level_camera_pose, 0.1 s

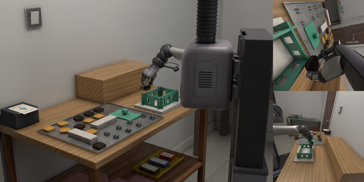R 41 520 1733, -29 92 24, -64 0 -77, 24, tips 13 14 104, 13 64 105, 5 38 53, -9 35 48. Base. Camera 1421, 0 30 95, 100 1 0
R510630683471592524436500423024t500500500i500500500m500500500r500500500 B500500500

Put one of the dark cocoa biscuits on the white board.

R521632685471593524437500422008t500511498i501488498r500501499
